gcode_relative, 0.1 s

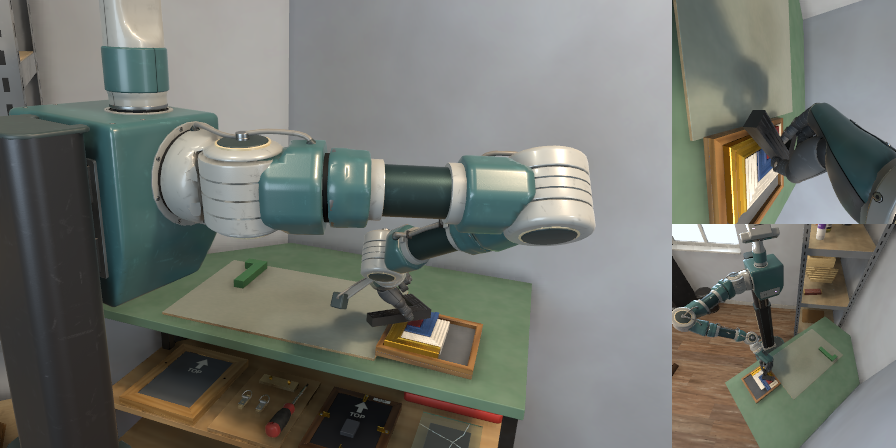R 489 -186 924, 47 -35 -81, 60 80 0, 11, tips 15 28 124, 16 63 126, 7 45 63, -10 42 56, -22 42 51. Base. Camera -389 -577 1428, 80 50 -33, 54 -84 3

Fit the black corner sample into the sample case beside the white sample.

G91 G1 X4.2 Y-8.3 Z0.1 A0.1 B-0.5 C3.3 S0.0
M100 (ring) 0.4 1.7 -0.8
